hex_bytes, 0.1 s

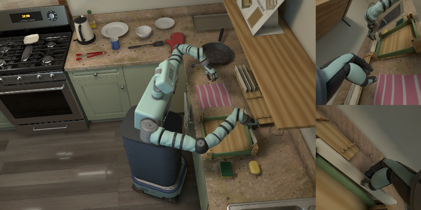R 489 1394 977, 7 100 4, 100 -7 1, 3, tips 14 29 104, 19 44 106, 4 46 105. L 279 1294 1322, 12 99 -10, -74 15 66, 15, tips 13 -26 104, 18 -53 105, 4 -53 106. Base. Camera 2421, -5 76 65, 100 7 0

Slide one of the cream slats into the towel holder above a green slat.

8087FB817800800800FFF800800800800800800800800800800800800800800800D00800800800800800800800800800800800800
